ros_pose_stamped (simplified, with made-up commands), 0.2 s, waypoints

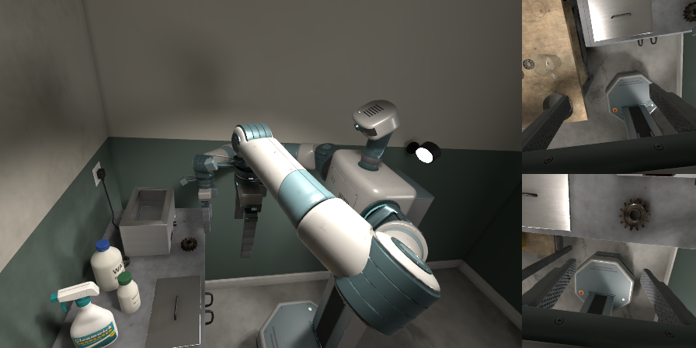R 578 -168 168, -8 17 -98, -8 -98 -16, 105. L 500 180 437, 0 0 -100, 0 -100 0, 128. Camera 601 663 906, -22 -83 -50, -97 19 12
right_pose: {position: {x: 0.5781, y: -0.1678, z: 0.1675}, orientation: {x: -0.995, y: 0.038, z: 0.041, w: 0.083}}
right_gripper: {position: 0.1050}
left_pose: {position: {x: 0.5003, y: 0.1802, z: 0.4371}, orientation: {x: -1.000, y: -0.001, z: 0.001, w: 0.000}}
left_gripper: {position: 0.1280}

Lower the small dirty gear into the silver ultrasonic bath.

right_pose: {position: {x: 0.6097, y: -0.1824, z: 0.1274}, orientation: {x: -0.999, y: 0.016, z: -0.016, w: 0.041}}
left_pose: {position: {x: 0.5001, y: 0.1803, z: 0.4372}, orientation: {x: -1.000, y: -0.001, z: 0.000, w: 0.000}}
